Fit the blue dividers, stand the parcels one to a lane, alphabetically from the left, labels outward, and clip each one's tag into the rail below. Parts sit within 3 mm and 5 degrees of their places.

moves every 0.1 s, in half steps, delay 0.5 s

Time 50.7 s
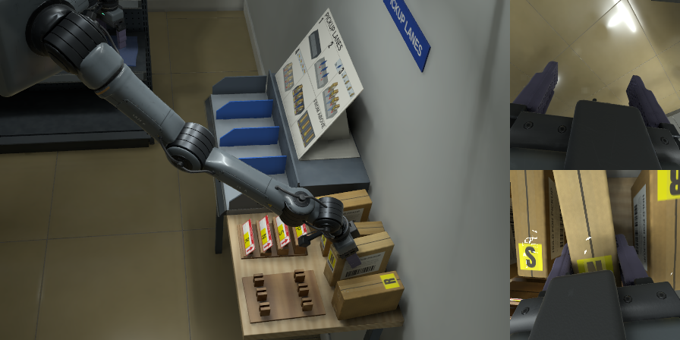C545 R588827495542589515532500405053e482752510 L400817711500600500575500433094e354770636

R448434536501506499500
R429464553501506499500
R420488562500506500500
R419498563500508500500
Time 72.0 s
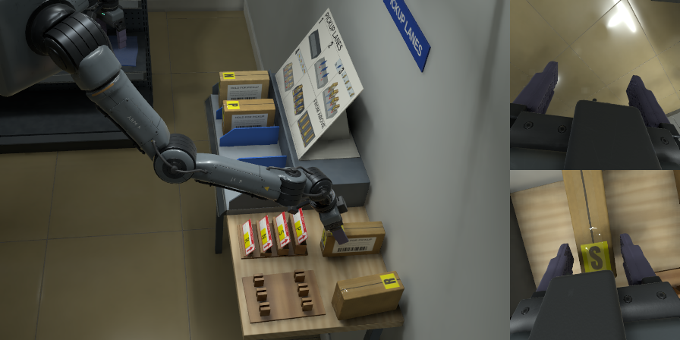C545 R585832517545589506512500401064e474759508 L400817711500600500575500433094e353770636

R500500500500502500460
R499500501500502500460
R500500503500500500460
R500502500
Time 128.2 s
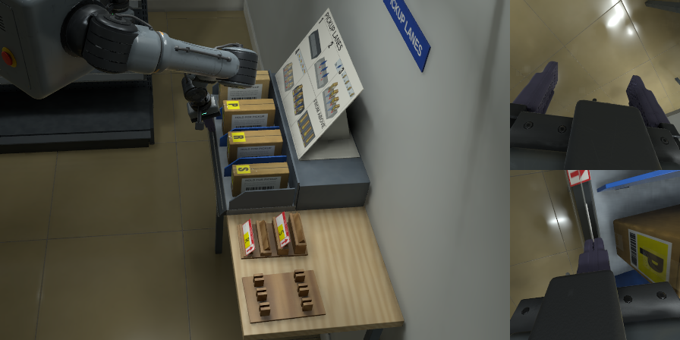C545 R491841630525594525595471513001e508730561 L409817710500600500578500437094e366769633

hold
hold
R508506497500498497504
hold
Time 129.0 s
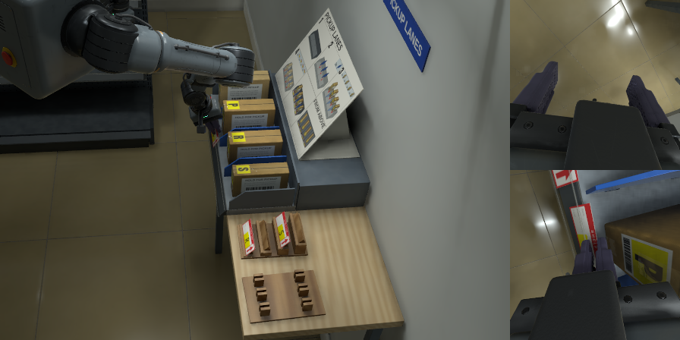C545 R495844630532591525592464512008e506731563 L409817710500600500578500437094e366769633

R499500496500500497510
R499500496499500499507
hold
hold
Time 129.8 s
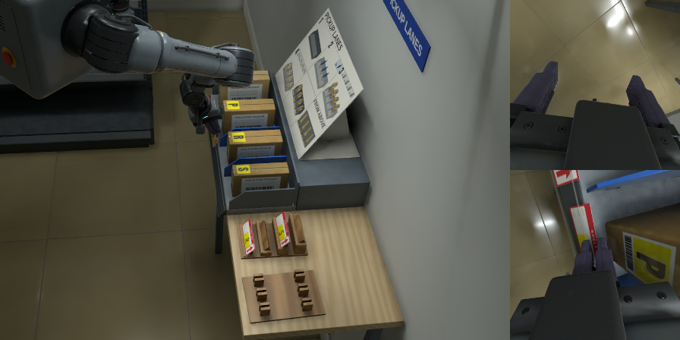C545 R494844630533591526592463512007e506732563 L409817710500600500578500437094e366769633

R489492500501500501528
R483494506500500511500
R482498510497500523500
R482500513496500527500
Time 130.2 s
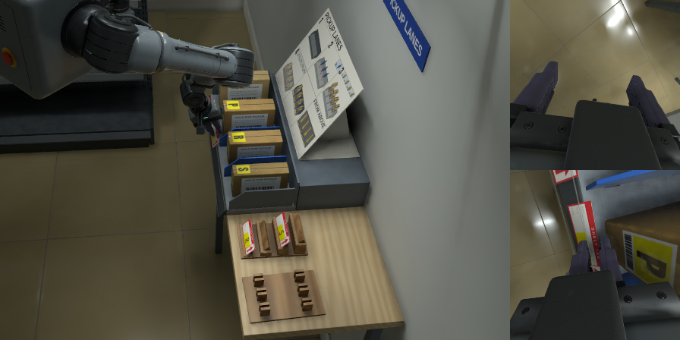C545 R495844630534591525592463512016e506732563 L409817710500600500578500437094e366769633

R480500512496500524515
R486500506497500514500
R496500501499500507500
R500506500500500506500
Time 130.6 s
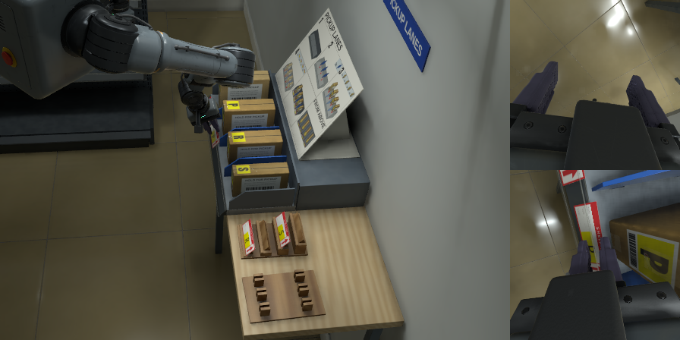C545 R492843630530592525593466512021e506731563 L409817710500600500578500437094e366769633

R500510500500500506500
R496512499499500510500
R492510500497500514500
R493508499499500513500
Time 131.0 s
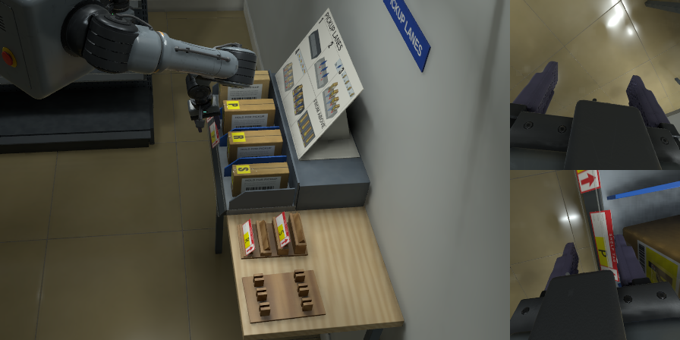C545 R488843632515596523597482513050e507731562 L409817710500600500578500437094e366769633

R493506499499500510500
hold
hold
hold
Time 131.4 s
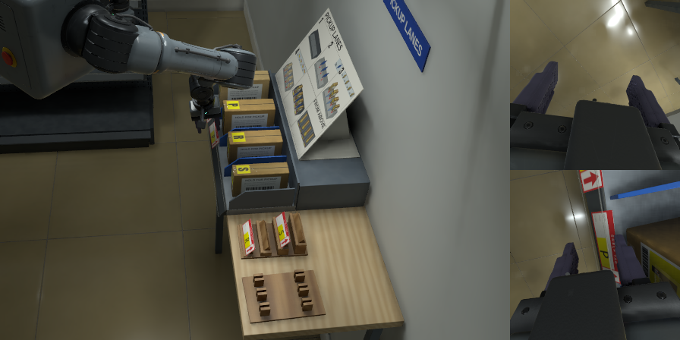C545 R488845632509597522598487513050e507732562 L409817710500600500578500437094e366769633

R490486493500498497500e507488498
R486466486501498493482e515478493
R488448472501500490500e525474477
R492444453501500493500e532470464
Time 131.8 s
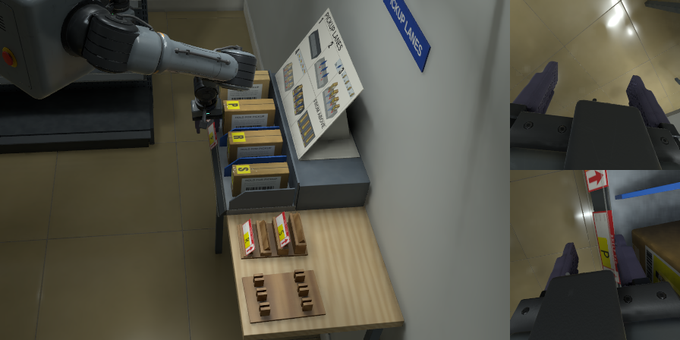C545 R487845632503598521599494513050e506732561 L409817710500600500578500437094e366769633

R502462429
R513482409499500504500
R517492399497500509500
R517492399499500507500
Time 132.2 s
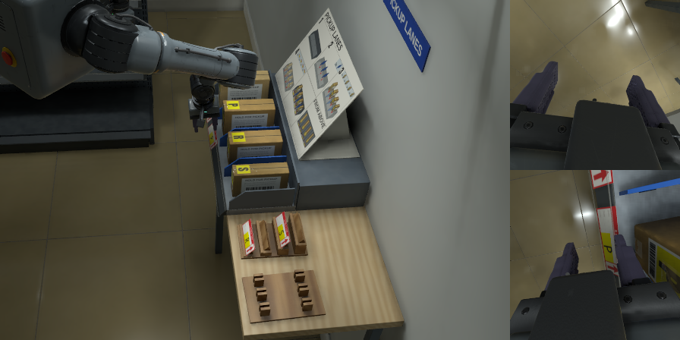C545 R485842631505597522599492514050e508730560 L409817710500600500578500437094e366769633

R517492402499500507500e523474408
R516492404500500508500e516472406
R519490404500500508500e509472402
R517492402497500509500e503472402
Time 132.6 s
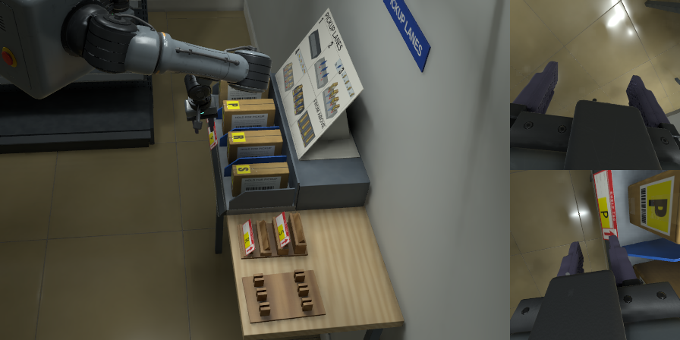C545 R486833616507597522598490514032e516724548 L409817710500600500578500437094e366769633

R517492402497500509500e496470407
R516492404500500508500e490466407
R517490402500500508500
R517490402499500507500
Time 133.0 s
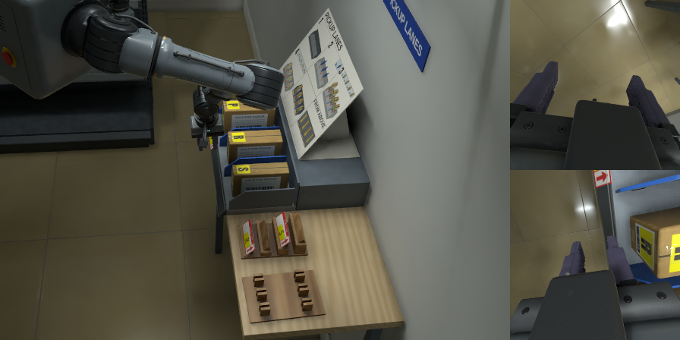C545 R490831594502598522599495514033e521719526 L409817710500600500578500437094e366769633

R517492402499500507500
R516492404499500507500
R519492404497500509500
R521492404499500510500
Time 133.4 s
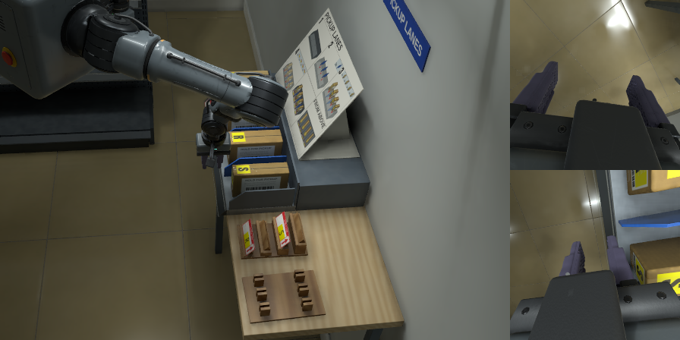C545 R493829572496598521599502514033e520712505 L409817710500600500578500437094e366769633

R530498409499502510500
R543508416499502513500
R560520438497500517500
R573528460496500521500
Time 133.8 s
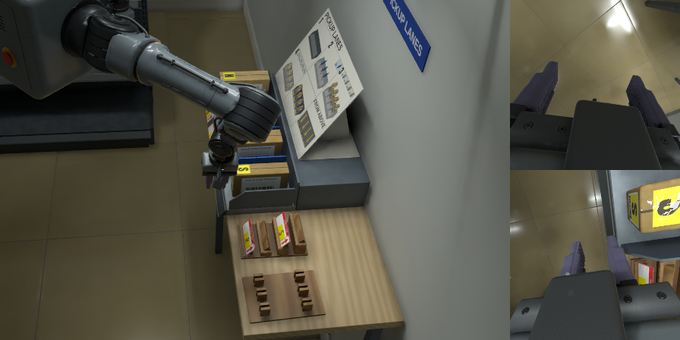C545 R497827550490598520599507514033e514704485 L409817710500600500578500437094e366769633

R575530478497502520500
R566528484497502517500
R548522488499502513500
R534516494499500507500
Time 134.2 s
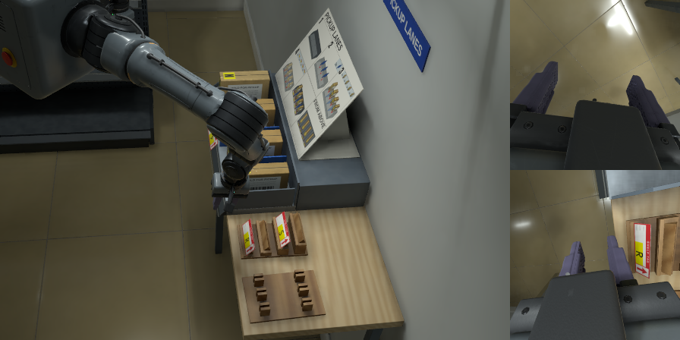C545 R504827530482597519598516513033e507698473 L409817710500600500578500437094e366769633

R516508496499500504500
R504502499
hold
hold
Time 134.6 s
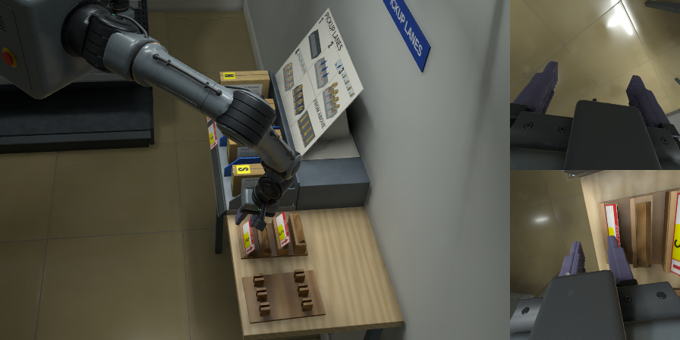C545 R520833523468593517595530512033e513704482 L409817710500600500578500437094e366769633

R496512501
R492522500e506508514
R490526499e507508518
R492526500e506510517
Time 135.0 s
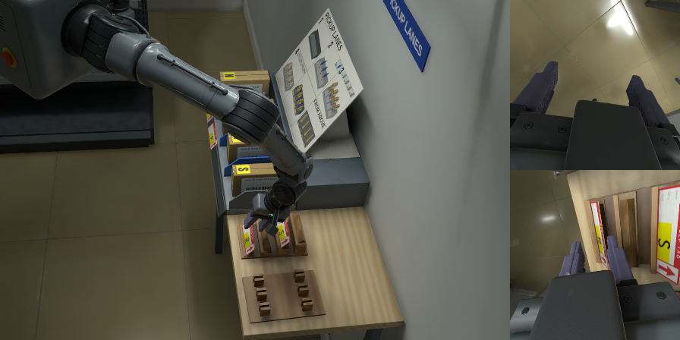C545 R524835522464592517593535511033e515707486 L409817710500600500578500437094e366769633

R492524500e502514510
R492520500
R496512499
hold
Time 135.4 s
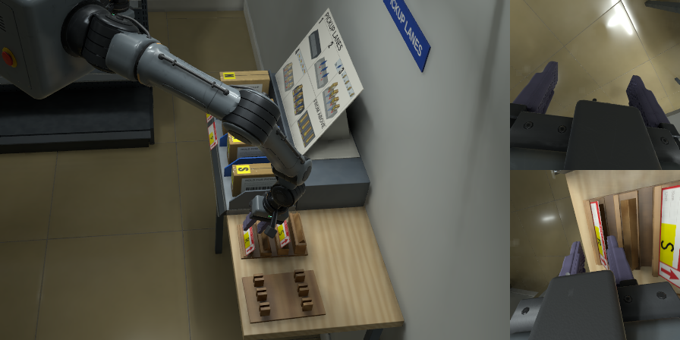C545 R523838522464592517593535511033e515708488 L409817710500600500578500437094e366769633

hold
R500500500499500499467
hold
R501500501500500500500
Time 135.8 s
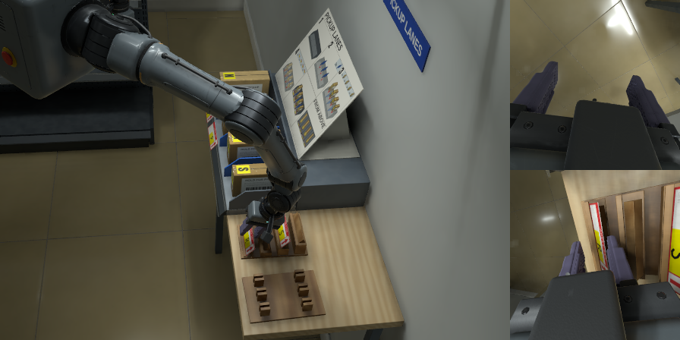C545 R521843522464592517593534511033e516710491 L409817710500600500578500437094e366769633

hold
hold
hold
hold
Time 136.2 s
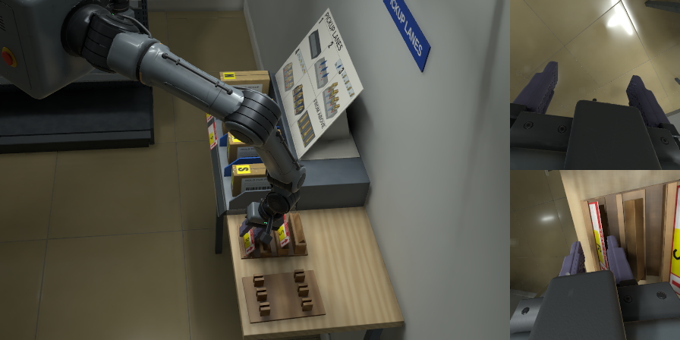C545 R521843522465592517593534511033e516711491 L409817710500600500578500437094e366769633

hold
hold
hold
R506480500
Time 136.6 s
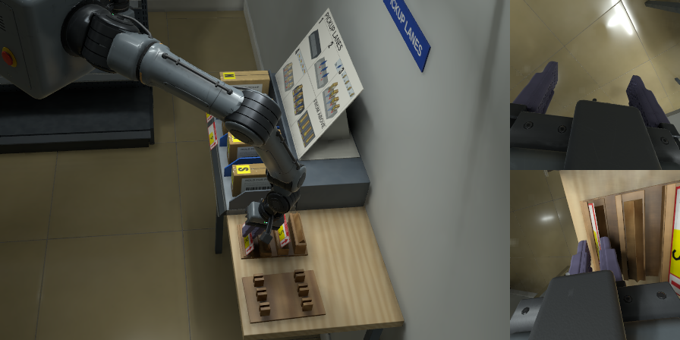C545 R521843522465592517593534511009e516711491 L409817710500600500578500437094e366769633

R510462501
R497452503
R472450509500498503500
R439454516
R421462526500498503500
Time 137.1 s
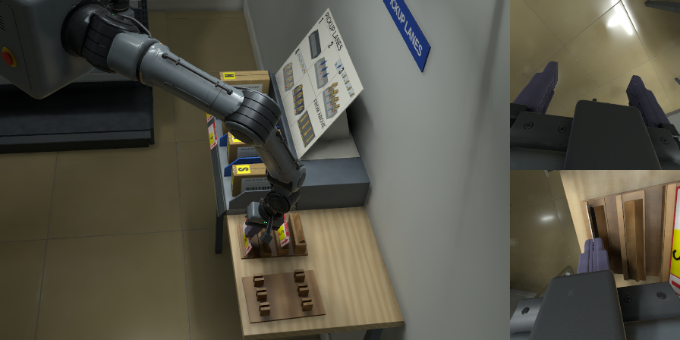C545 R521843522464592517593534511000e516711491 L409817710500600500578500437094e366769633

R420470542500498500500
R431478562501498493500
R451490581503500483500
R470502591503500477500
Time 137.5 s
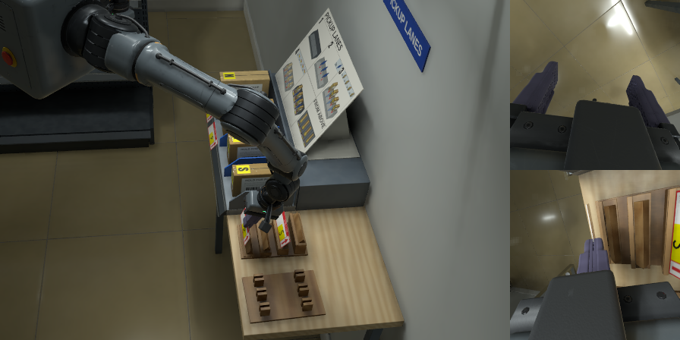C545 R518832523464592516593535512000e514705484 L409817710500600500578500437094e366769633

R480506598504500476500
R484506599505500474500e528522558
R486508598504500473500
R487506599504500473500
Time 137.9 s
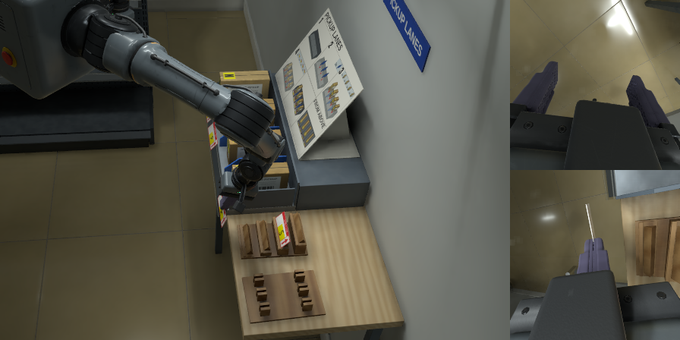C545 R502826535467593516594531513000e511701479 L409817710500600500578500437094e366769633

R486506598504500473500
R486506598504500473500
R487508596504500473500
R490510593504500473500
